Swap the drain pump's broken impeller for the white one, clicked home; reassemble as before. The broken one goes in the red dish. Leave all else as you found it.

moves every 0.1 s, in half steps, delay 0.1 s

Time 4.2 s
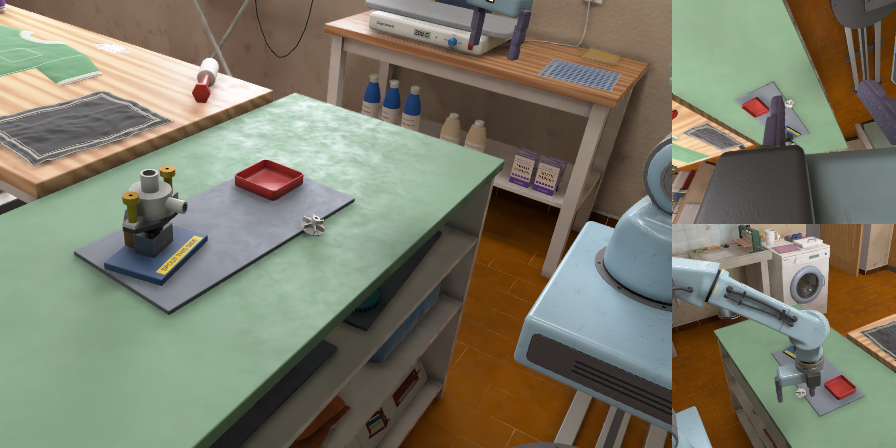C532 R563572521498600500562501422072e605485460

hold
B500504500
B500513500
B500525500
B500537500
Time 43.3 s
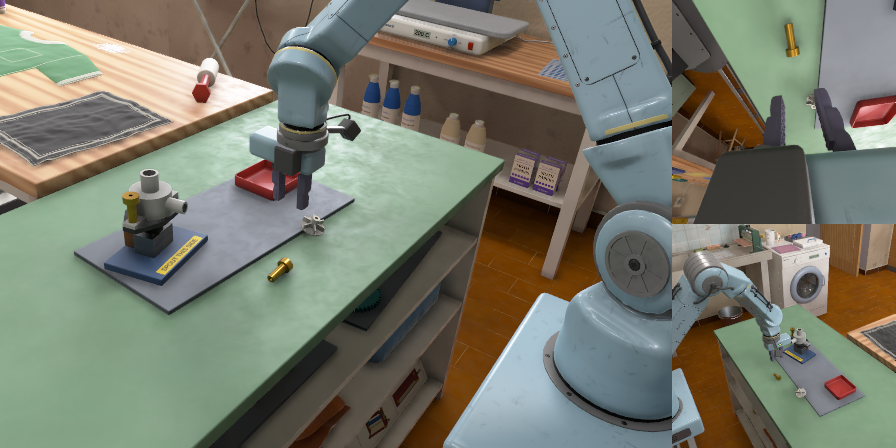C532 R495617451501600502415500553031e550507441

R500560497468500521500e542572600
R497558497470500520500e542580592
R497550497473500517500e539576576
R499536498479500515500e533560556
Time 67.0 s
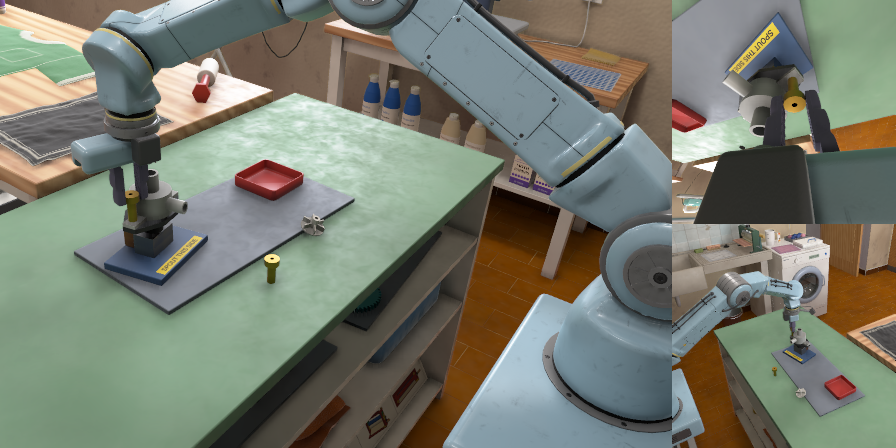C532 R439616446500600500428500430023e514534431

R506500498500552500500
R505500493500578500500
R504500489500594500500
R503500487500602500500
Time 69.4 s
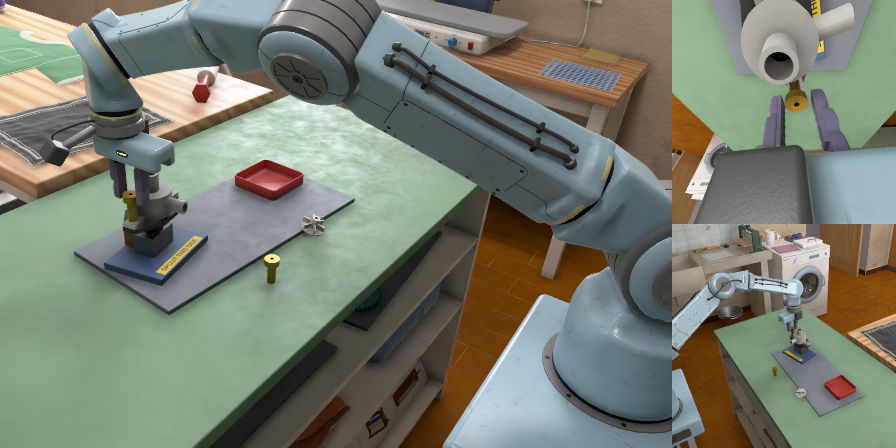C532 R434616446500600500585500447028e499543401

R511502507500608500500
R510500502500590500500
R508500501500568500500
R504500499500540500500
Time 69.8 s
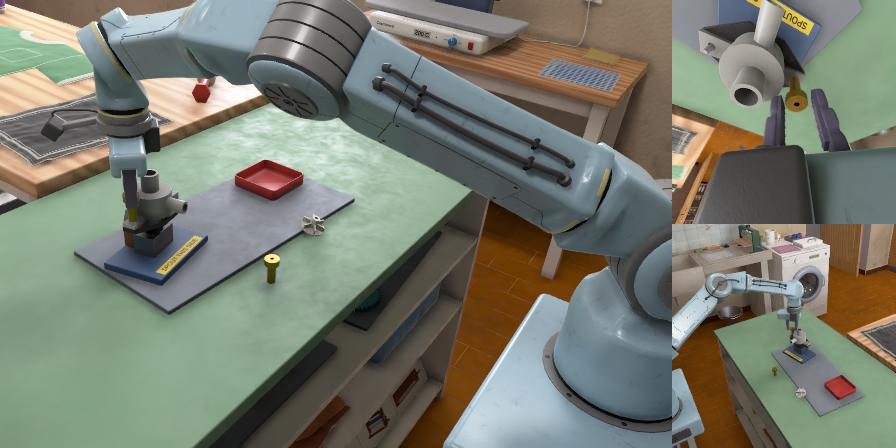C532 R436616447500600500524500403028e497545397

hold
hold
hold
R500500500500496500490
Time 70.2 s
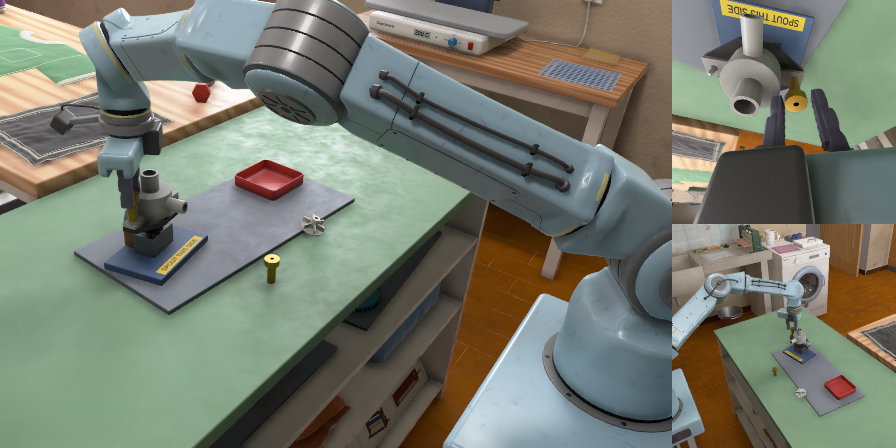C532 R437616447500600500507500400028e497546396

R499500498500492500500
R497500497500472500500
R496500498500448500500
R493500498500420500500
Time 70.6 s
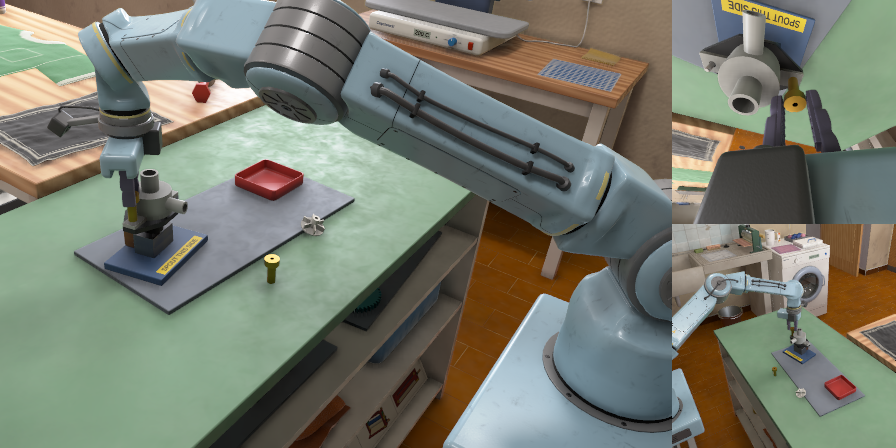C532 R437616447500600500512499401023e497545396

R492500496500400500493
R492500494500392500500
R494500492500392500504
R495500491500392500500
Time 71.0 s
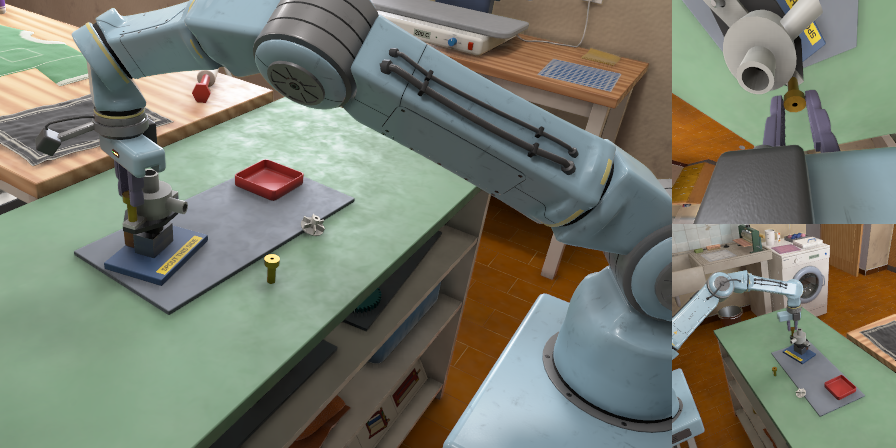C532 R435616446500600500576500435022e499542401

R498500491500392500500
R500500490500390500500
R502500490500392500500
R505500491500390500500e511484514
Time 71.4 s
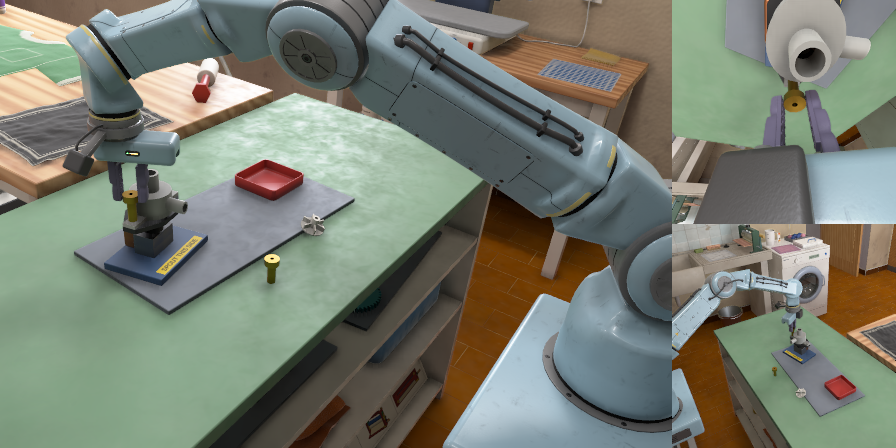C532 R434616444500600500600500501022e501539405

R506500492500392500500e513484513
R508500494500392500500
R509500495500390500500
R512500498500392500500
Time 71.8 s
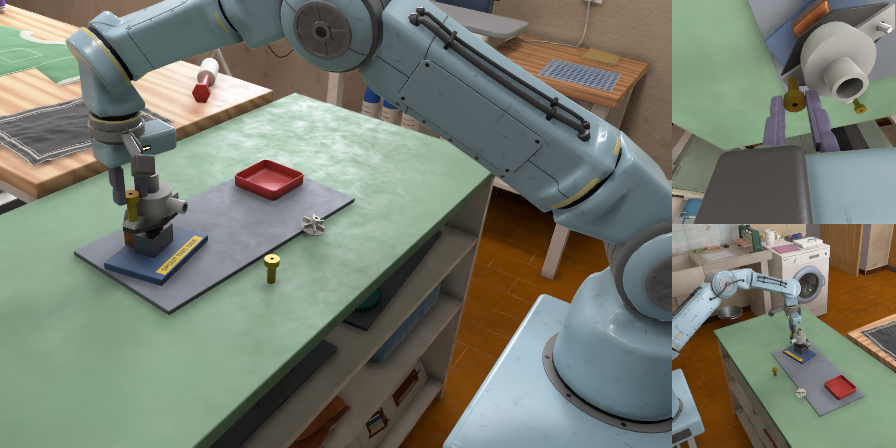C532 R435615442500600500567500574022e504535409

R510500500500392500500
R511500501500392500500
R511500504500390500500
R511500507500390500500
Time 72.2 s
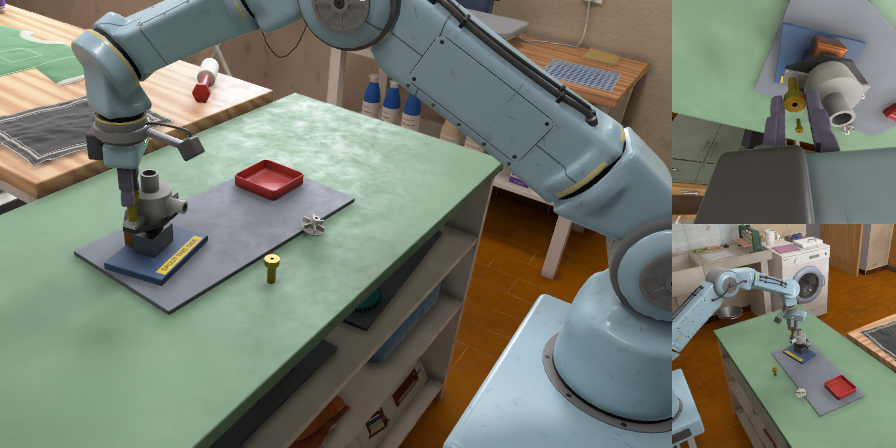C532 R437615441500600500492500600022e508532415

R509500508500392500500
R508500509500392500500
R505500509500392500500
R503498510500390500500
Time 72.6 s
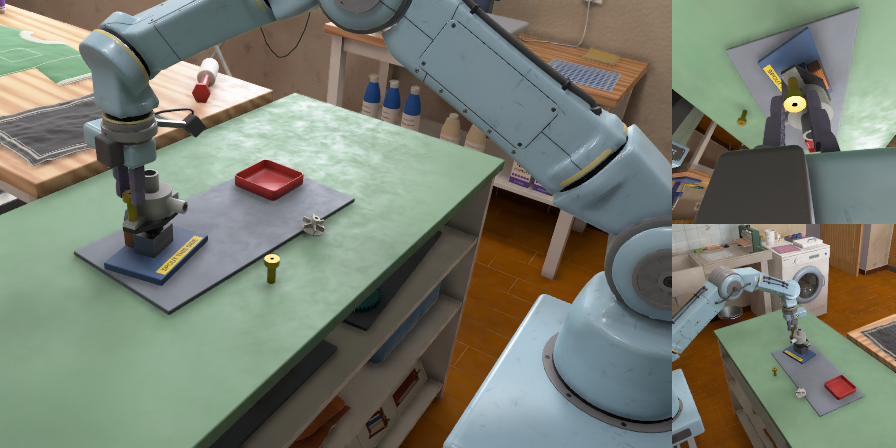C532 R439615443500600500415500553022e511531422

R502498512500392500500
R499496511500394500500
R498496510500398500500
R496498508500412500500
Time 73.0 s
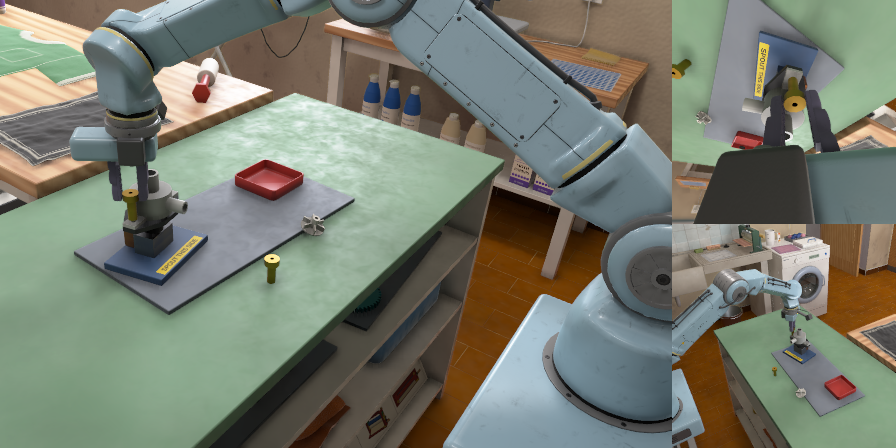C532 R440615445500600500401500485022e513533428

R497498505500432500500
R498498504500460500500
hold
hold
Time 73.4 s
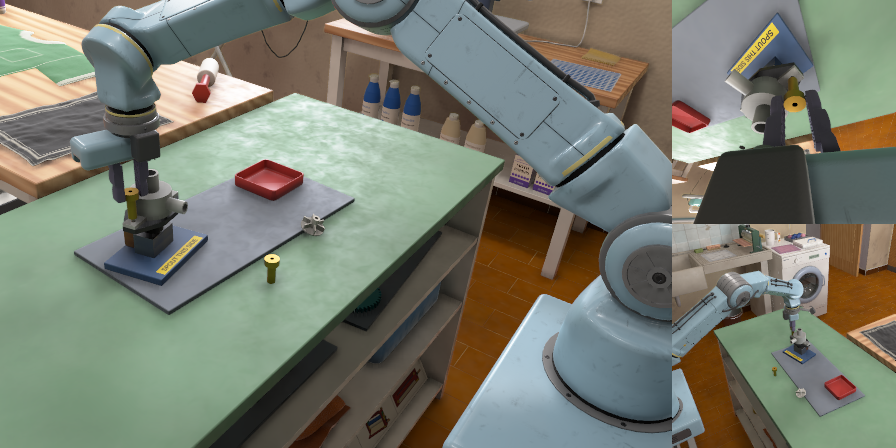C532 R439614446500600500427500432022e514534432

R500490500
R500478500
R504468499501510502500
R515464496500522500500
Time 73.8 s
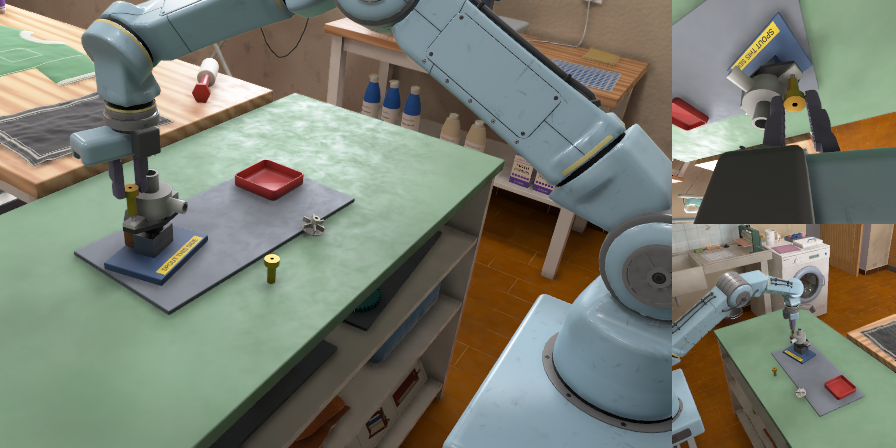C532 R439612446500600500428500430022e515533431

R542474489500538500500
R567490481500554500500e543432480
R585510477500564500500
R589528476500568500500
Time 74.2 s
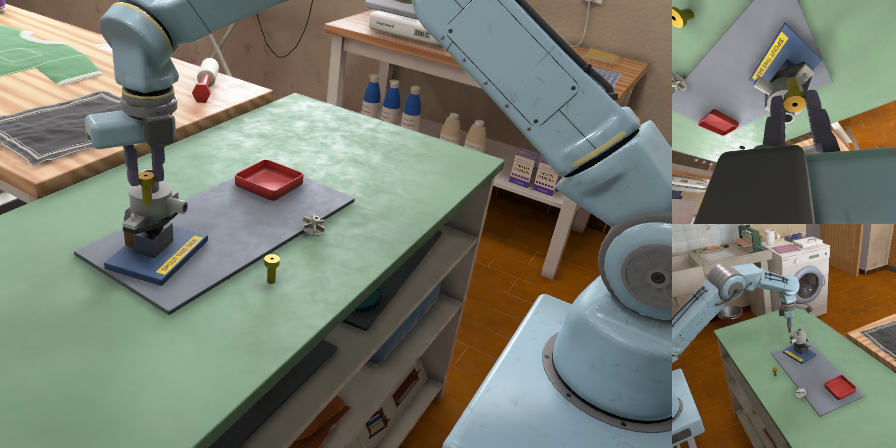C532 R445607445500600500415500447022e521523429

R589542479500570500500
R583550479500572500500
R576560479499570498500
R572568480499570498500
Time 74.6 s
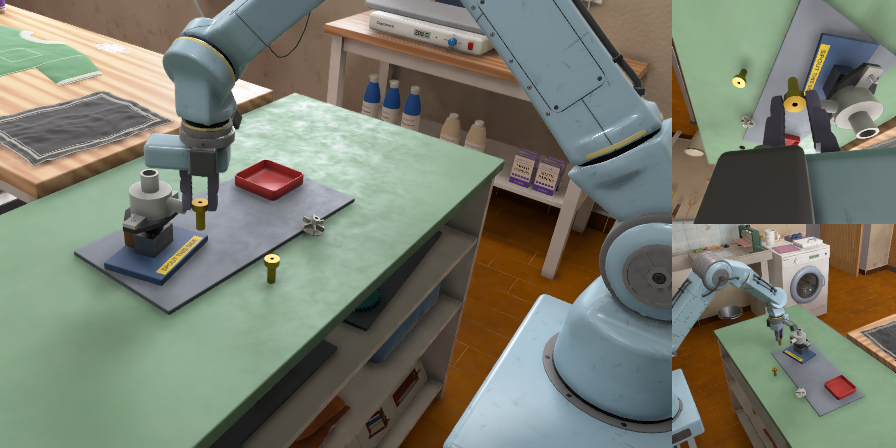C532 R466616440500600500400500503022e528513424

R558574486500568500500
R545576489500564500500
R526562494500548500500
R512544496500532500500
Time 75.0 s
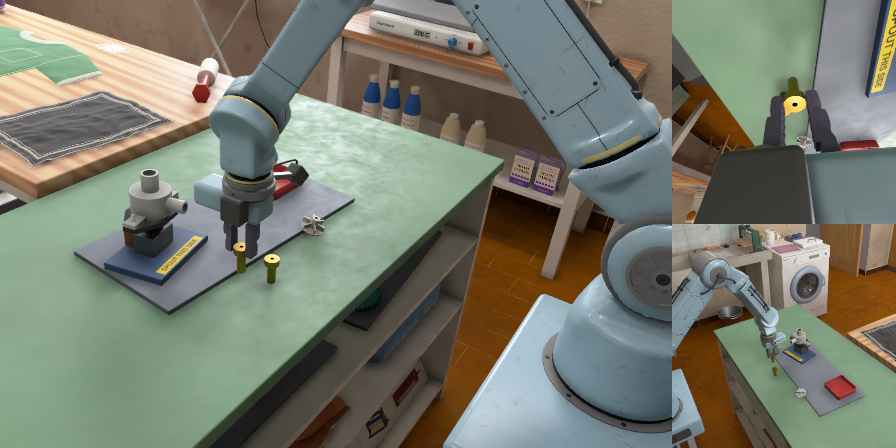C532 R479631436500600499414500551022e525514422

R503528497500516500500
R500516500
R498508501
hold
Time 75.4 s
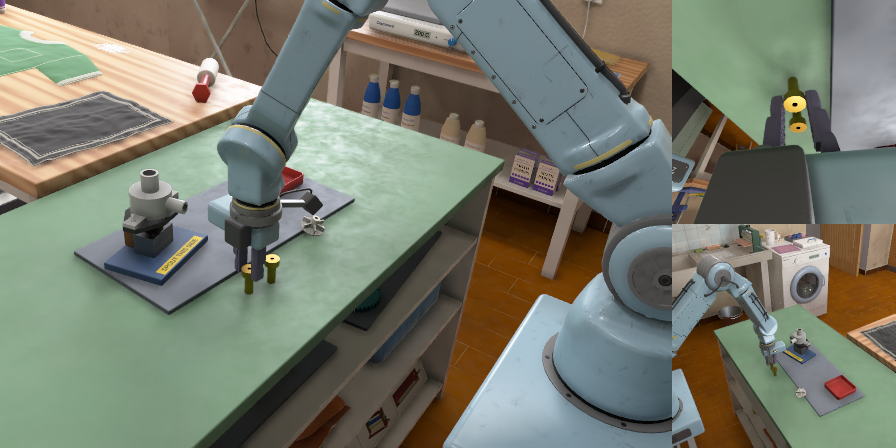C532 R481639436500600499423500564022e522518422

hold
hold
R500502500500500500510
R500502500500500500508
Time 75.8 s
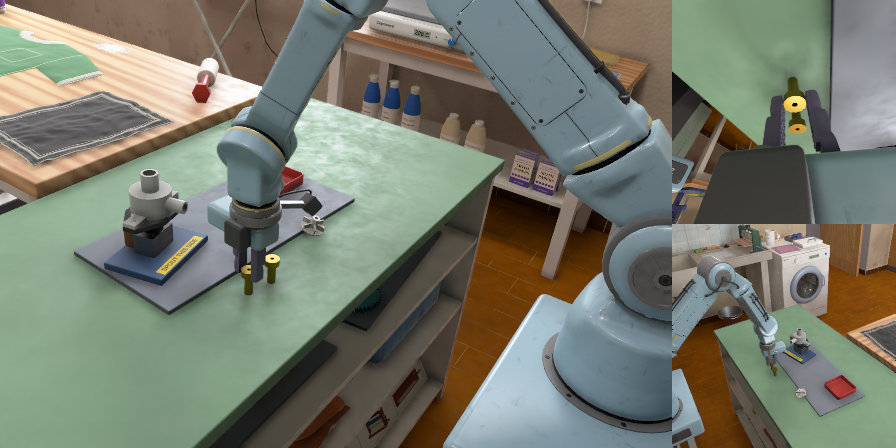C532 R481639436500600500423500563022e522518422

hold
hold
R502498499
R503496497
R500484497500504500500
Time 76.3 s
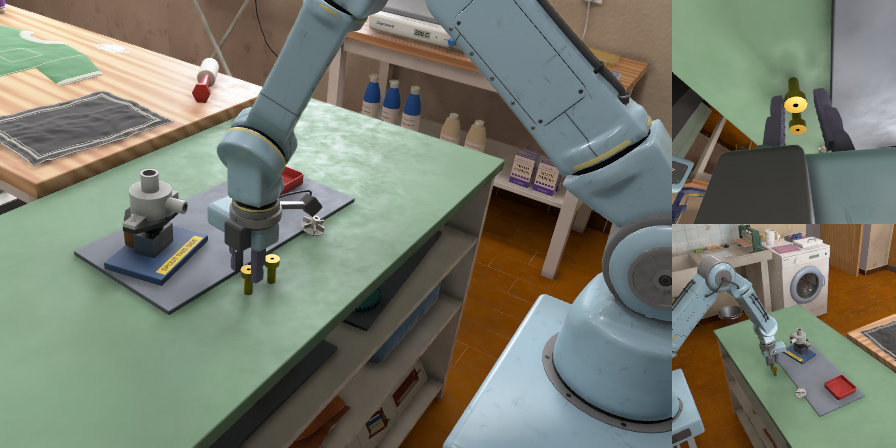C532 R481639436500600500423500563030e522518422

R497466500498510501500
R484444505495528507500
R460428514490554513500
R435424522488568517500e518476490
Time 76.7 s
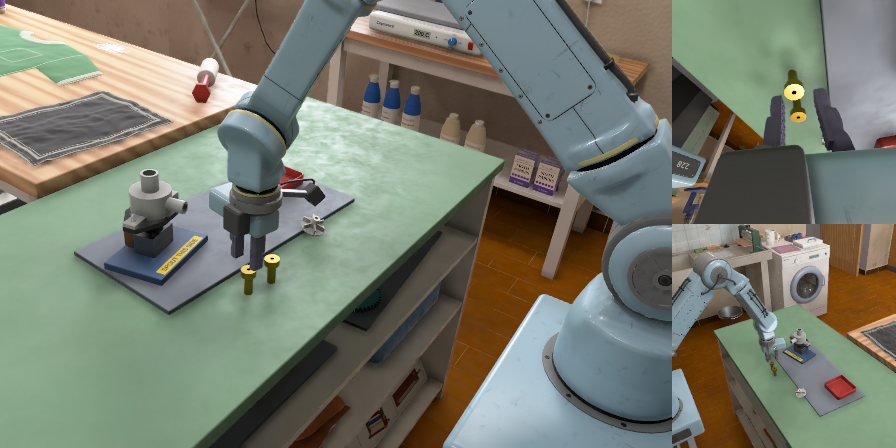C532 R480634436499600499427500568030e525514421

R420430529490574519500e505488483
R413438532492574519500
R409444538496574521500
R408450539499574521500
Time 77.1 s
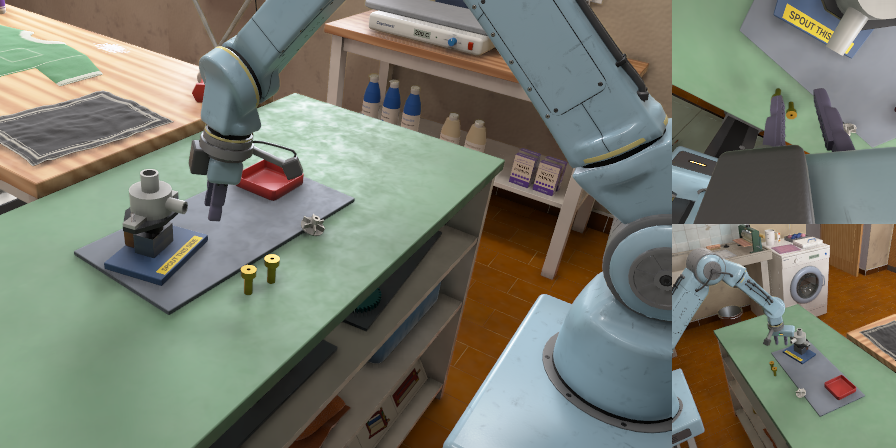C532 R466618441484599495470500595030e527511418

R405456539502572522500
R417468534502562519500
R439486527504548515500
R464496519504528507500
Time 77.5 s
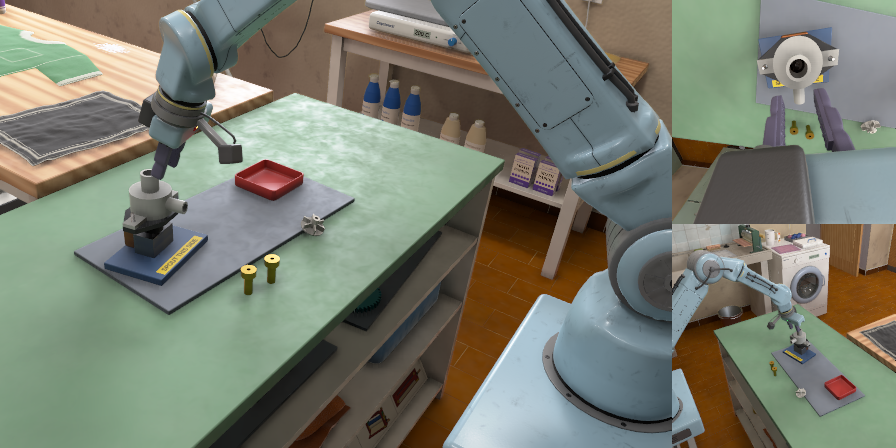C532 R444607449469594509529500596030e520515411

R485500507503512503500
R497500503
hold
hold
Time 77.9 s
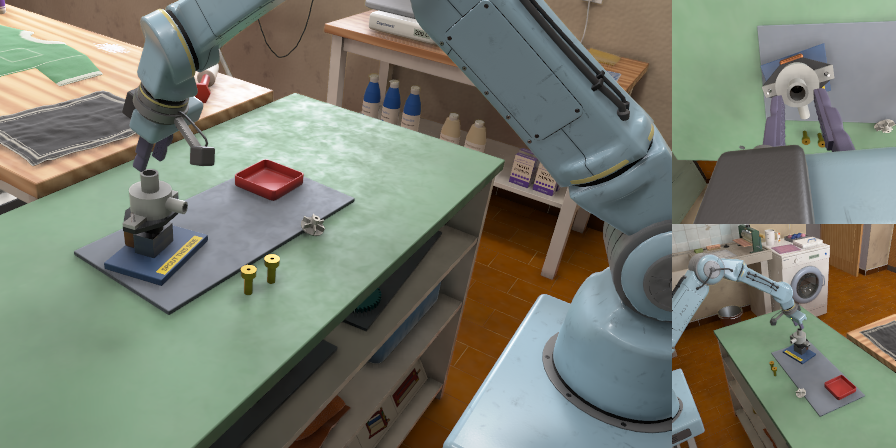C532 R439606452467593515542500591030e517517408

hold
R502512499
R502524499
R500530500
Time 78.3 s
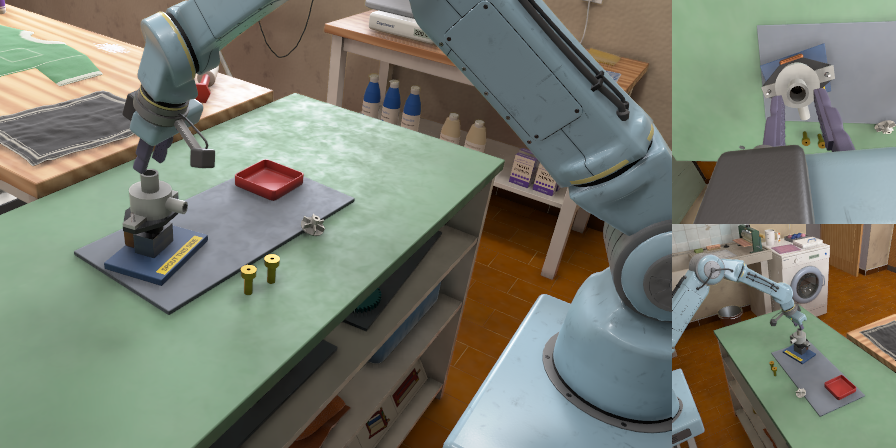C532 R439608451467593515541500591030e516518408

R500528500
R501526502
R503524503
R501514504
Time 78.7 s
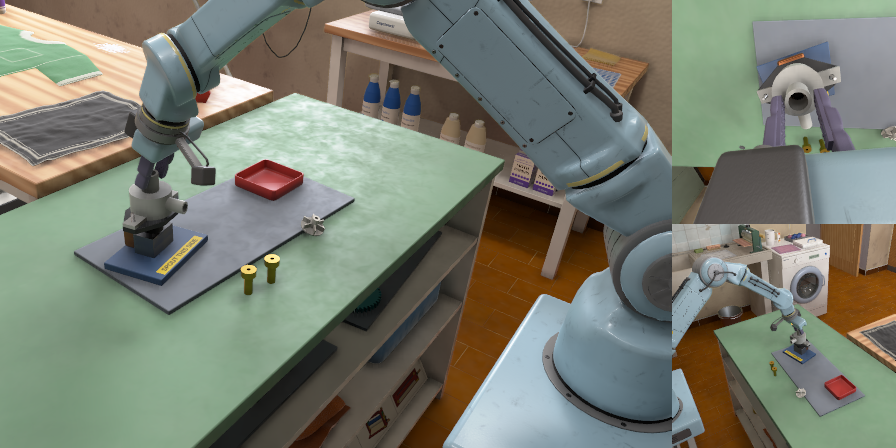C532 R439614452467593515541500591030e515520409

hold
hold
R500500500500500500490
hold
hold
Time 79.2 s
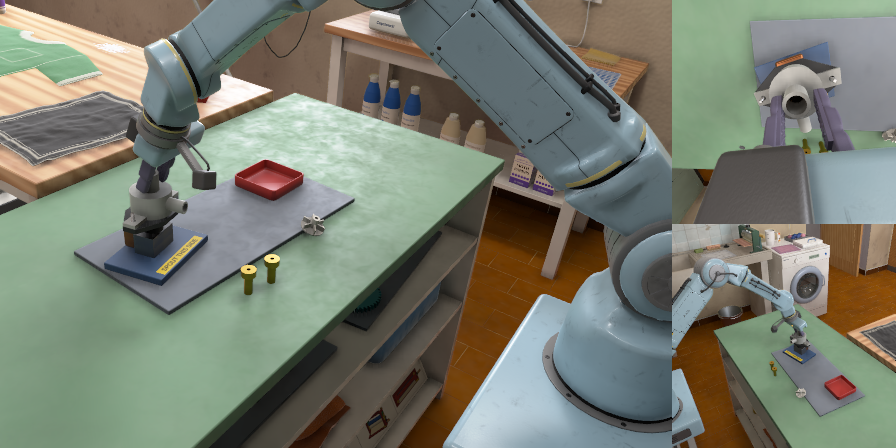C532 R439615452467593515541500591028e514521410

R500500500500500500492
hold
hold
R499498498500500500504
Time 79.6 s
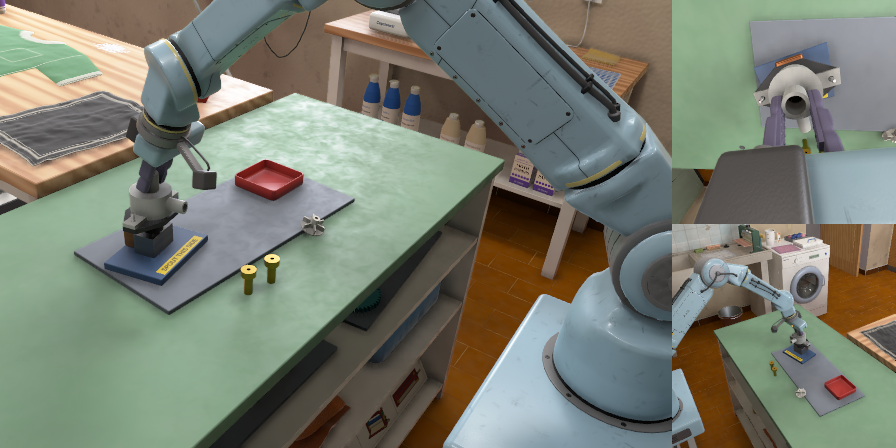C532 R439615452467593515541500591024e514521410

R499488498
R500478500
R501474502
R503472500
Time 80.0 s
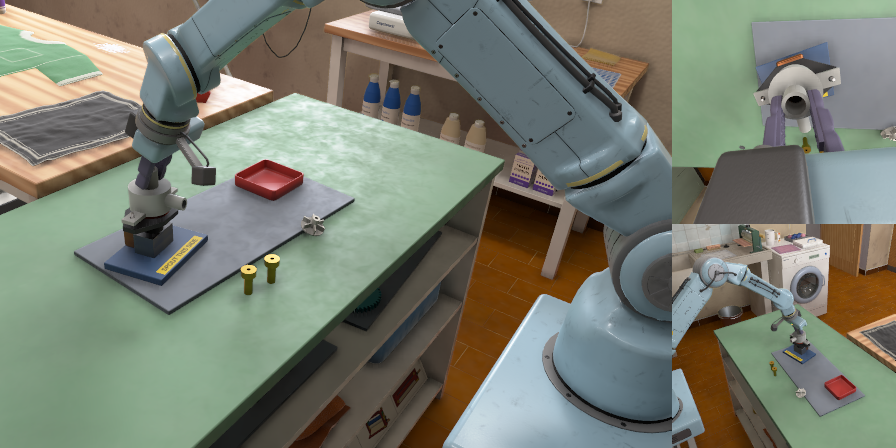C532 R439613452467593515541500591024e515520409

R511466504500502500500
R523462512500504500500
R549478525500508500500
R572502537500510500500
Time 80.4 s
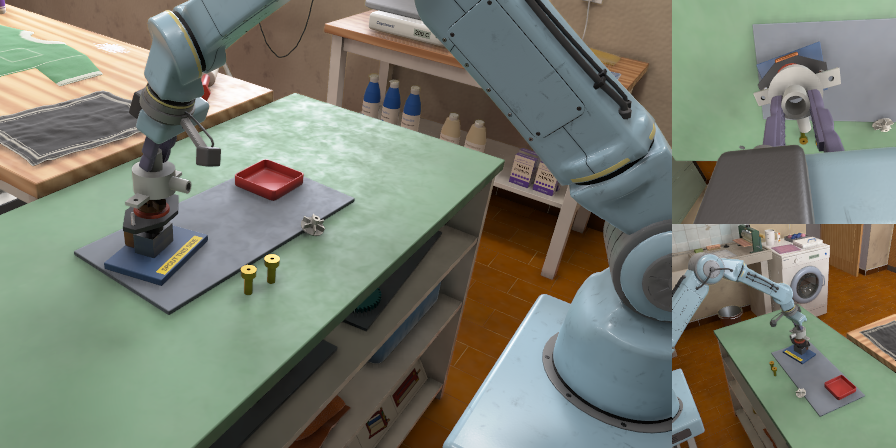C532 R442606453467593516543500590024e518516409

R584526543500510500500
R582544544499510498500
R577560541499512498500
R569568534500512500500
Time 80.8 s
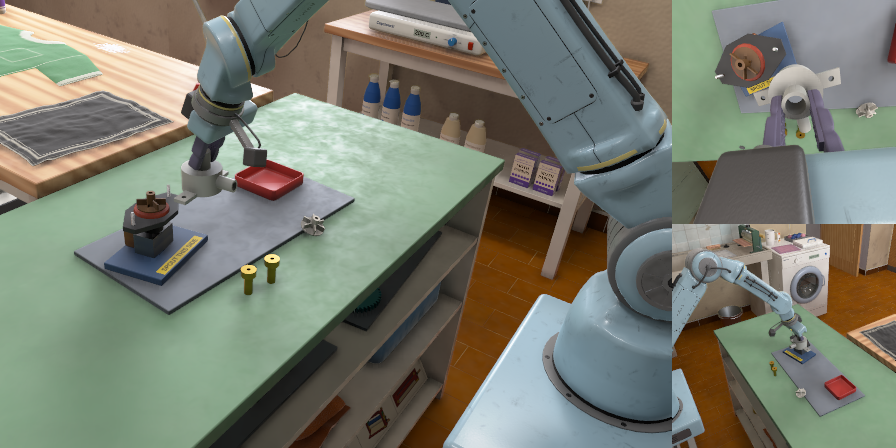C532 R458610462468593518550500587024e525511415

R558576527500512500500
R546582525500510500500
R527570514500508500500
R512550506500506500500
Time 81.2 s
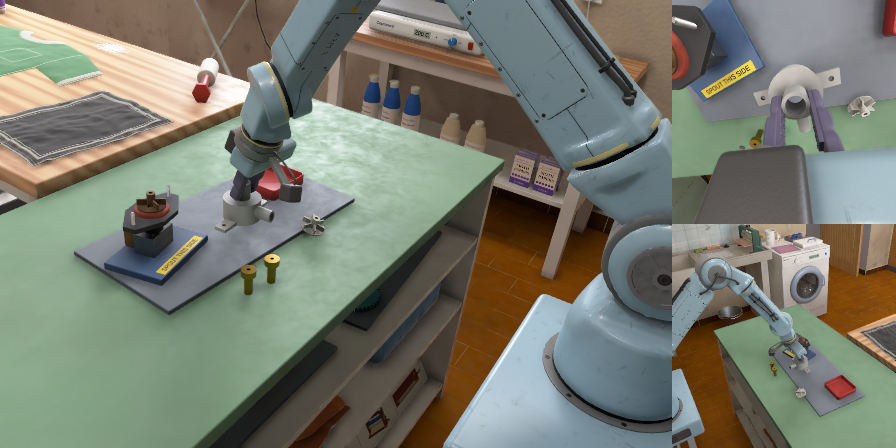C532 R470624468470593520556500583024e526515425

R503530500
R500520500
R500508500
hold
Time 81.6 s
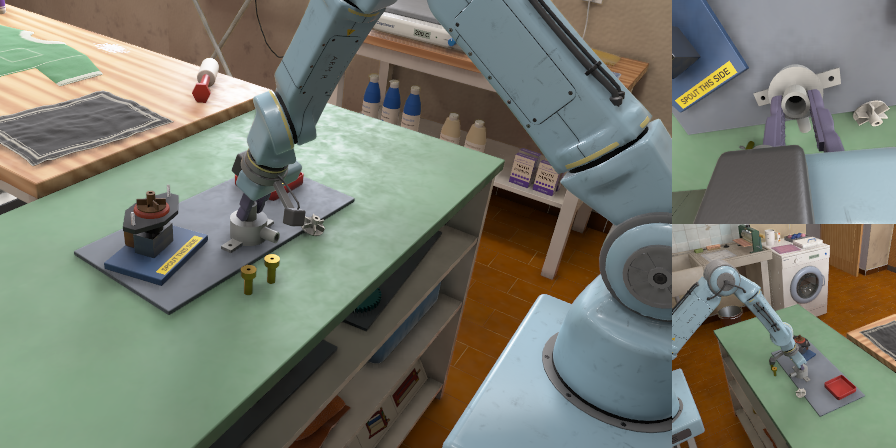C532 R472634470470593521559500581024e524520429

hold
R500502500500500500510
R500502500500500500506
hold
